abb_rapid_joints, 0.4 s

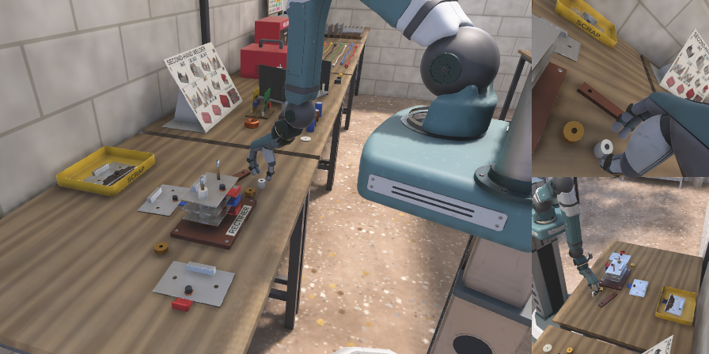R joints 12 51 128 -36 0, 497 -76 47, 0 0 -100, 98 -21 0, 35, tips 15 22 124, 24 72 126, 7 71 125. Torso joints 764. Base. Camera -23 687 552, 48 -73 -49, -83 -56 2
MoveAbsJ [11.8,51.4,127.9,-36.2,0.1], vmax, fine, tool0;
g_MoveTo 34.9;
Set_thumb [15.4,21.7,124.4];
Set_index [23.7,72.0,125.5];
Set_middle [6.6,71.4,125.0];
Set_torso [763.5];
Set_base [0.0,0.0,0.0];

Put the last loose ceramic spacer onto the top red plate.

MoveAbsJ [11.8,54.2,126.6,-37.6,0.1], vmax, fine, tool0;
Set_thumb [15.5,21.8,124.4];
Set_index [24.1,72.8,125.5];
Set_middle [6.1,71.8,125.2];
Set_base [-0.1,0.0,0.0];
